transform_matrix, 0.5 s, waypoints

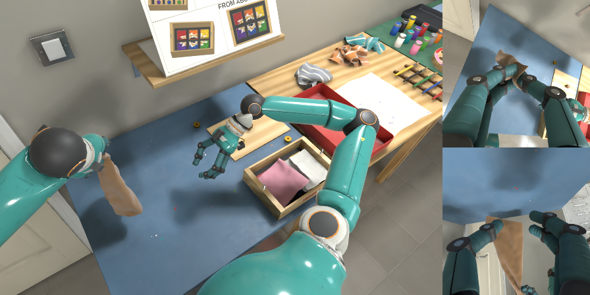R 455 -120 140, 0 73 -68, -99 8 9, 38, tips 0 -28 145, 12 27 147, -12 27 147. L 489 126 332, 56 -19 -81, 25 -89 38, 0, tips 0 6 146, 12 -5 147, -12 -3 147. Base. Camera 22 136 862, 50 -38 -78, -57 -82 3
right matrix: -0.121 -0.993 0.001 0.455 -0.673 0.082 0.735 -0.120 -0.730 0.088 -0.678 0.140; gripper: 0.038; thumb: 0.000 -0.028 0.145; index: 0.012 0.027 0.147; middle: -0.012 0.027 0.147
left matrix: 0.790 0.255 0.557 0.489 0.419 -0.889 -0.188 0.126 0.447 0.382 -0.809 0.332; gripper: 0.000; thumb: 0.000 0.006 0.146; index: 0.012 -0.005 0.147; middle: -0.012 -0.003 0.147
base: 0.000 0.000 0.000

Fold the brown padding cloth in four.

right matrix: -0.013 -1.000 -0.004 0.454 -0.645 0.005 0.764 -0.120 -0.764 0.013 -0.645 0.139
left matrix: 0.800 0.154 0.579 0.476 0.299 -0.940 -0.163 0.128 0.519 0.304 -0.799 0.348; thumb: 0.000 -0.020 0.130; index: 0.012 0.014 0.136; middle: -0.012 0.017 0.136
